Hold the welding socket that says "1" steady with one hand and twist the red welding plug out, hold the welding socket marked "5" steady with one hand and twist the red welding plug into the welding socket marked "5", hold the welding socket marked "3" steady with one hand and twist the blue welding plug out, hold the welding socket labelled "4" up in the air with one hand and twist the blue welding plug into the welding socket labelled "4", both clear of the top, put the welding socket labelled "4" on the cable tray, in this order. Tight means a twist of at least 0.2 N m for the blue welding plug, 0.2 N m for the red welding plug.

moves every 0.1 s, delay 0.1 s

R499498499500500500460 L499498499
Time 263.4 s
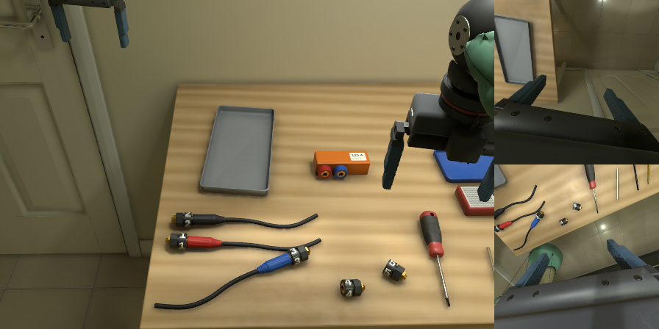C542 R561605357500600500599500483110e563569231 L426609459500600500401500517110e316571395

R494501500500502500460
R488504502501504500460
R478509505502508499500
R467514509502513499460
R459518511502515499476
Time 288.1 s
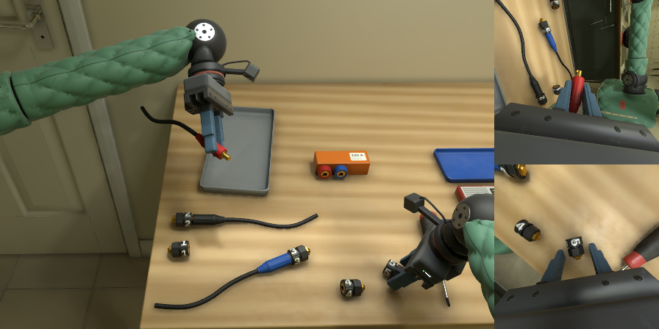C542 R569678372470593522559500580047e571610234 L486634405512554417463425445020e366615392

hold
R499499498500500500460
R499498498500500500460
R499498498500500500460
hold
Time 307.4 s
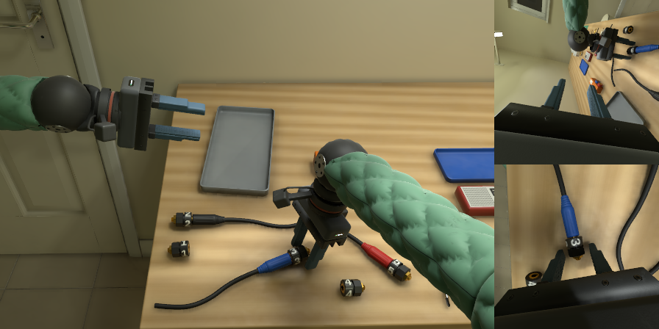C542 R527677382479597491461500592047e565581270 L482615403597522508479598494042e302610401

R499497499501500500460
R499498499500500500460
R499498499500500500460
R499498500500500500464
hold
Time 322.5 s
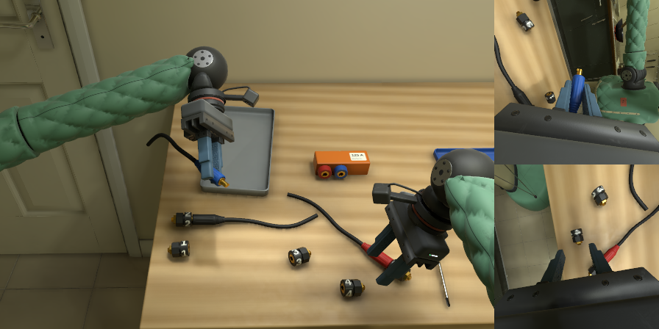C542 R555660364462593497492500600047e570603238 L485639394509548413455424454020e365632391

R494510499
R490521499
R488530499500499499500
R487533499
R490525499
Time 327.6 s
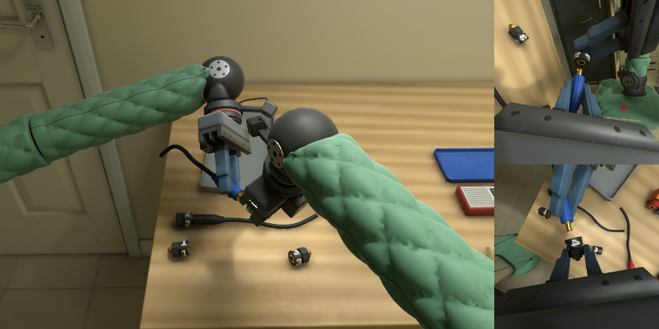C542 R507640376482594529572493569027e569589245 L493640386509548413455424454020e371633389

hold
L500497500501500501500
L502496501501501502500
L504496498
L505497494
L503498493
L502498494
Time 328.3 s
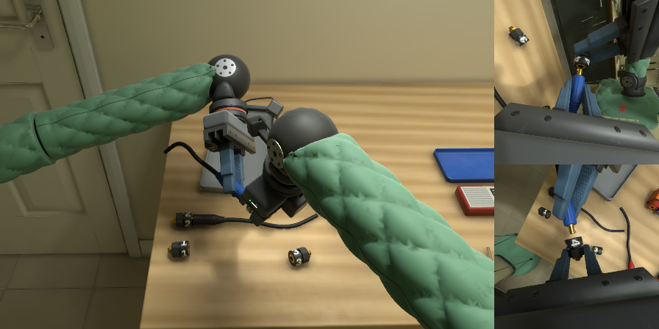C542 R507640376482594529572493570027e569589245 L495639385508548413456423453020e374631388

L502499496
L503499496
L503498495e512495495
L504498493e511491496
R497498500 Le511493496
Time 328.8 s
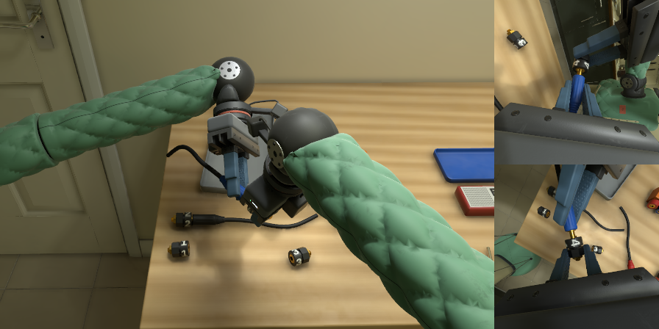C542 R507640376482594529572493569027e569589245 L497639384507548413456423454020e375631387

hold
hold
hold
L500498498
L501498497
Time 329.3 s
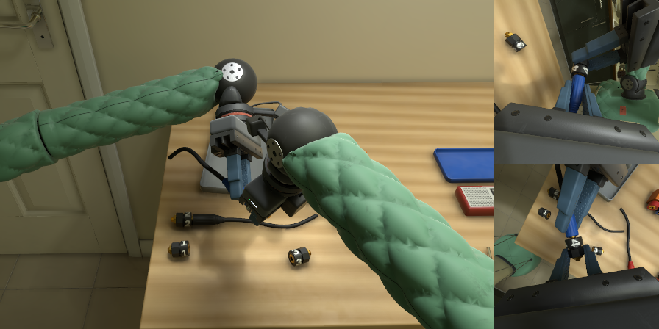C542 R507640376482594529572493569027e569589245 L498639382508548413456423453021e375629387

hold
L500498497501500499500
L500499498506500494500
L500499498511500489500
L500498498513501487500
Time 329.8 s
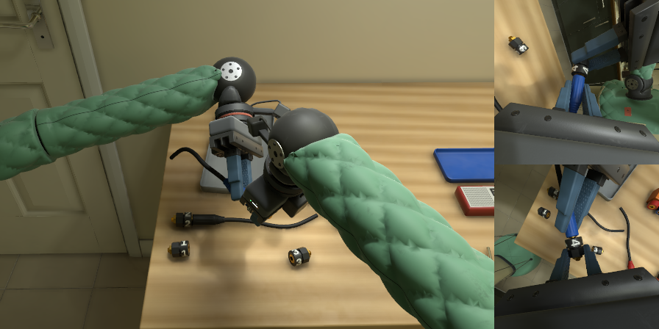C542 R507640376482594529572493569027e569589245 L499640382511553416451429449021e374629388

L500498498513501487500
L501498499513501486500
L501498499513501486500
L501498499513501486500
L501498499513500486500e489499505
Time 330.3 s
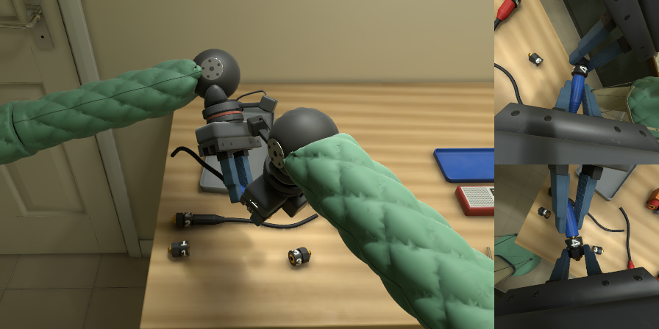C542 R507640376482594529572493569027e569589245 L499640383525568431436458436021e365628392

L500497499512501486500
L500497499512501486500
L501497499512501486500
L500497499512501486500
L500497499513501486500
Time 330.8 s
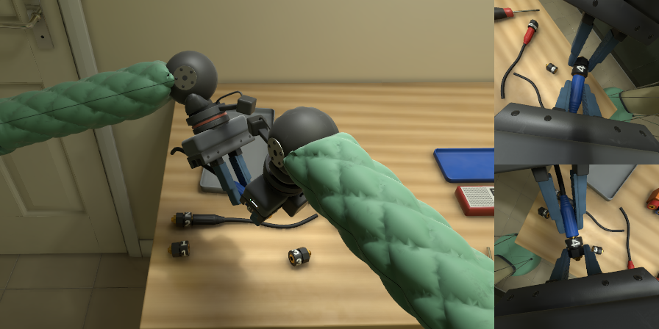C542 R507640376482594529572493569027e569590245 L500640383542574448429492430021e355628395

L500496499513501486500
L500496499512501486500
L500496499512501486500
L500496499512501486500
L500496499512501486500e489512500
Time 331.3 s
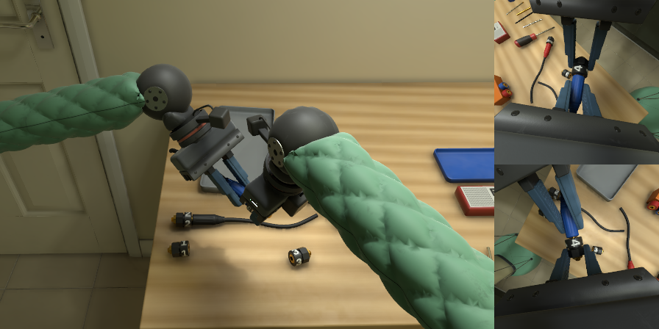C542 R507640376481594529571493570027e569590245 L500640384561572466431527433021e345631398

L500496499512501486500e488512500
L500496499513502485500e487513500
L500496498513502485500e489517499
L499495498512501486500
L499495498512501486500
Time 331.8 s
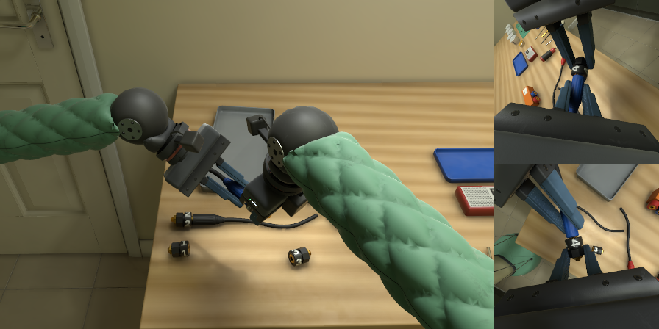C542 R507640376482594529571493570027e569589245 L501639384578560482441560445020e336636398

L499495498512502486500
L499496498512502486500
L499496498512502486500
L499495498512502486500
L499495498513502485500e493521495
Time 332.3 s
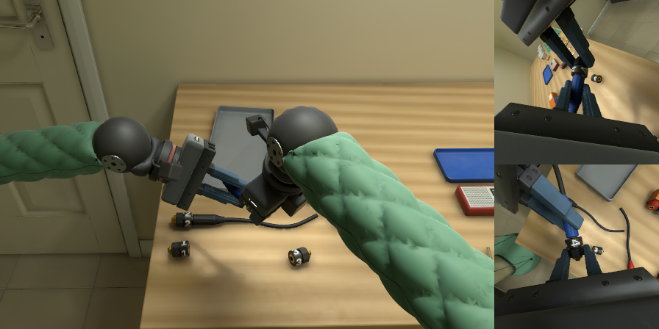C542 R507640376482594529571493570027e569589245 L501639384590542493459583463020e330646397

L499495497513502485500e493523494
L498495497512502486500
L498496497511502487500
L498496497510502488500
L498495497507502492500
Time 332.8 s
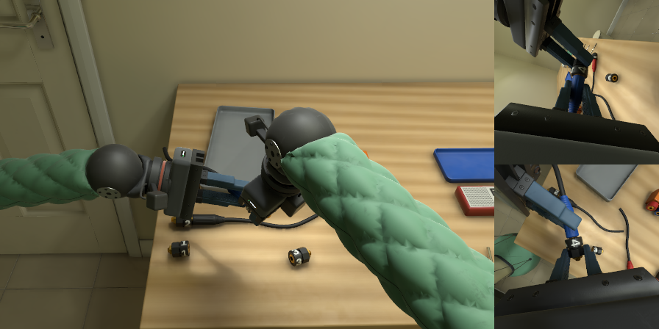C542 R507640376483594530571491570027e569589245 L501638384598521499479596484021e326658394

L498496497503501496500
hold
hold
hold
L497496500
L496496501
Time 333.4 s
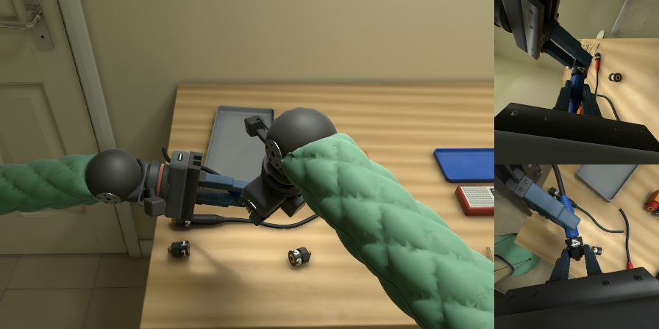C542 R507640376482594530571491570027e569590245 L501638384598517499483598488020e325661393

hold
hold
L497496500500500498522
hold
hold
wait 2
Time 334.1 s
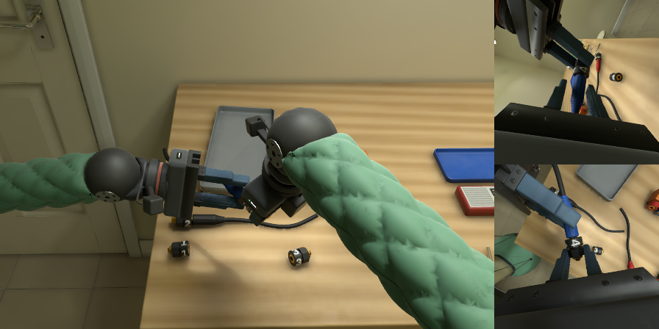C542 R507640376482594529571493570027e569589245 L500637385599517499483598488042e324661393

L499499499
hold
hold
hold
L490497499
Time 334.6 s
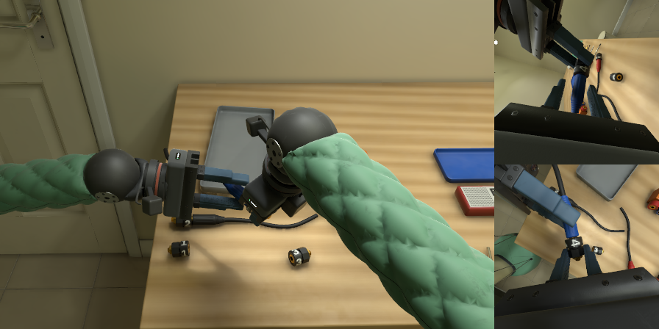C542 R507640376482594529572493570027e569589245 L500637385599516498484598488042e324662393

L480495500e483493503
L471491501
R498498500 L467485504
R498499507500502500500 L470476510
R497501517499505500500 L476468516e479464511
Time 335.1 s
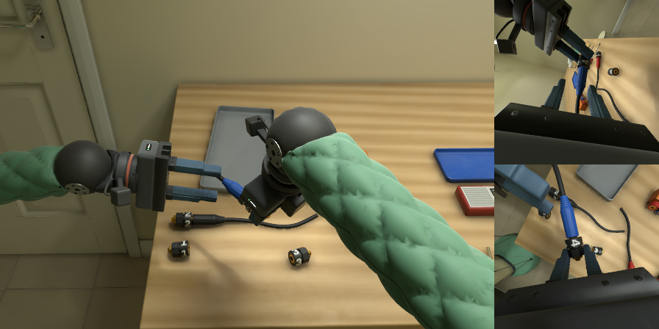C542 R506641376482594529572493569027e569589245 L487633387599516499484598488042e313659394

R496503532498509500500 L482470516e484464510
R494505544498513500500 L487477512
R493505550497515500500 L492487506
R493506552497515500500
R493505552497515500500 L500498498
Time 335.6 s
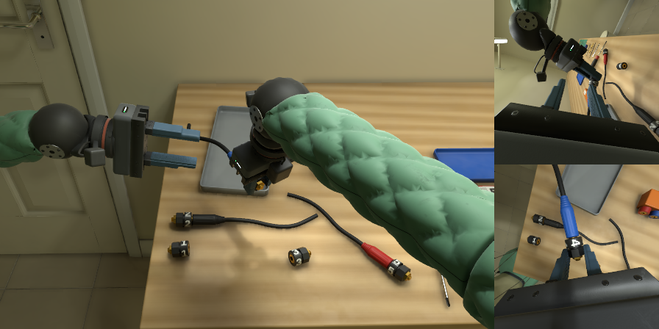C542 R504644398488596526585496553027e562569266 L480621394599516498484598488042e304645397

R492505553498515500500e471478566
R492506553498515500500e470486565
R493508550497515500500e470493562
R493514540498512501500
R495524528499508501500
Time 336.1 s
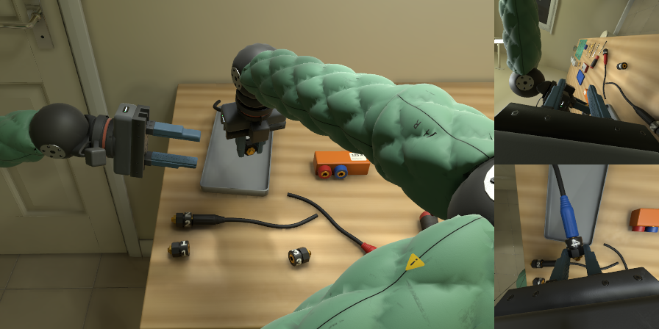C542 R501650427495597522596499528027e547557298 L481621394599516498484598488042e305646397

R498536515500505500500 L499498497
R499542504
R499540499
R499532498
R499521499
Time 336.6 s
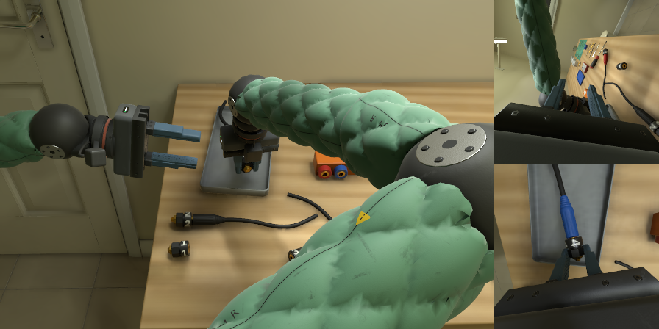C542 R500671433495598521598500522027e542562311 L481621393599516499484598488042e305646397

R499509499
R499502498
hold
hold
hold
hold
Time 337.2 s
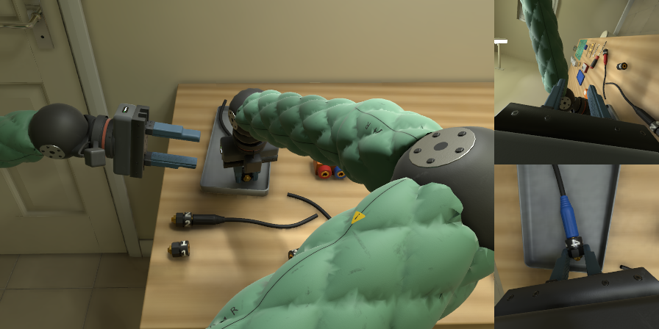C542 R500676432495598521598500522027e542564313 L481621393599516498484598488042e305646397

hold
hold
hold
L499499498
hold
hold
hold
R499498499500500500520
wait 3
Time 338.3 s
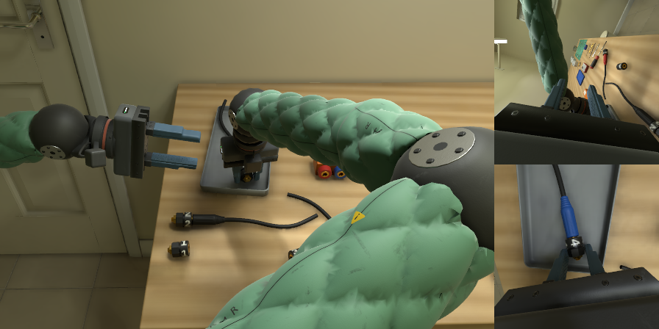C542 R500676432495598521598500522044e542565313 L481621393599516498484598488042e305646397

hold
hold
hold
hold
hold
R499492499
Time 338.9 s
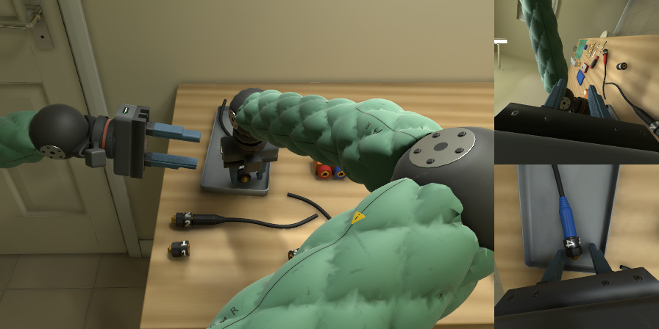C542 R500676432495598521598500522047e542565313 L481621393599516498484598488042e305646397

R499484498
R499473497
R500464497
R500458497
R500461497
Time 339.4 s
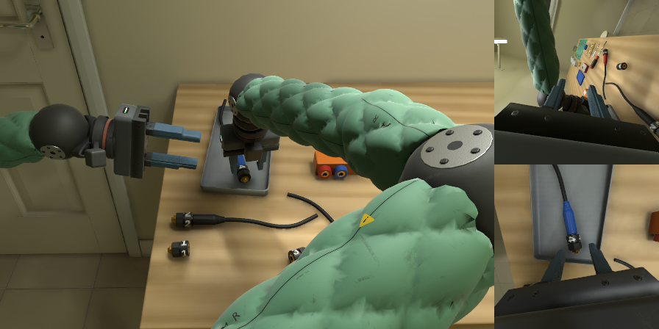C542 R500665432495598522598500522047e543561309 L481621393599516498484598488042e305646397

R499469497
R499480498
R499490499
hold
R499498499
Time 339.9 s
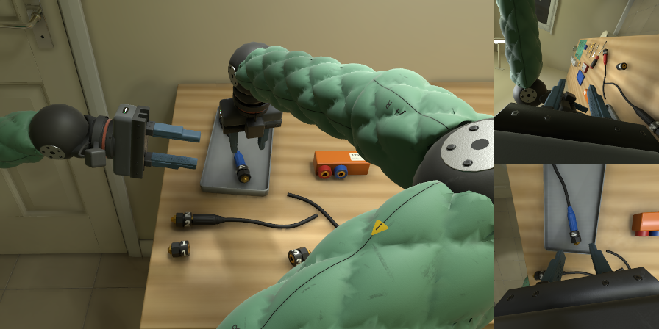C542 R500652431495598521598500522047e543556305 L481621393599516498484598488042e305646397

hold
hold
hold
hold
R499498499
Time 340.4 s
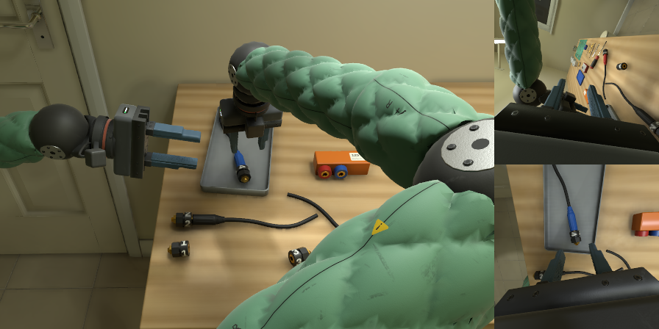C542 R500652431495598521598500522047e543556305 L481621393599516498484598488042e305646397

hold
hold
hold
hold
hold
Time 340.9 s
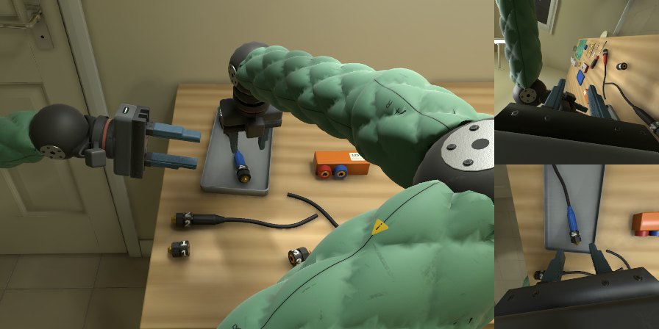C542 R500652431495598521598500522047e543556305 L481621393599516498484598488042e305646397

done
